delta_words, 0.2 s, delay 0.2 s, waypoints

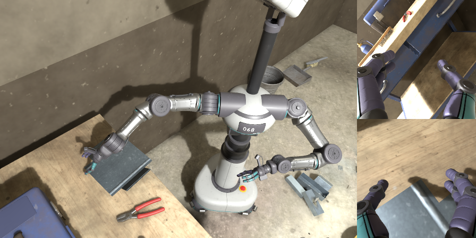R -364 907 531, -75 64 -15, -27 -8 96, 65, tips 0 -39 96, 8 38 97, -8 38 97. L 265 939 493, -95 13 -29, -10 74 66, 48, tips 0 30 97, 8 -29 97, -8 -29 97. Camera 945, 1 76 65, 100 -1 0

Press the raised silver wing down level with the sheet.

R right 5 down 25 near 1 tipaway 1 open 1t500500500i500499500m500500500 L right 0 open 1t500500500i500500500m500500500
